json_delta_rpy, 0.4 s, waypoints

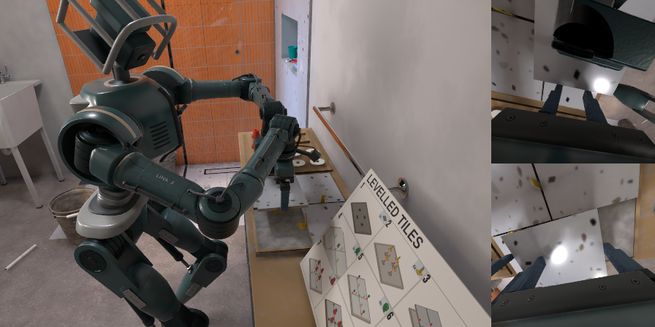R 451 -39 100, -3 9 -99, 15 -98 -10, 110. L 420 94 90, -1 4 -100, -98 -19 0, 40. Base. Camera 472 -879 635, -13 88 -46, 99 11 -5

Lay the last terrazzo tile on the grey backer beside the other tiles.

{"right": {"position": {"x": -4.9, "y": 15.2, "z": 3.1}, "rotation": {"roll": 3.2, "pitch": 0.3, "yaw": 0.2}}, "left": {"position": {"x": 0.2, "y": -13.7, "z": 4.0}, "rotation": {"roll": -2.9, "pitch": -0.8, "yaw": -0.7}}, "base": {"forward": 3.5, "left": -43.8, "turn_left": -1.2}}
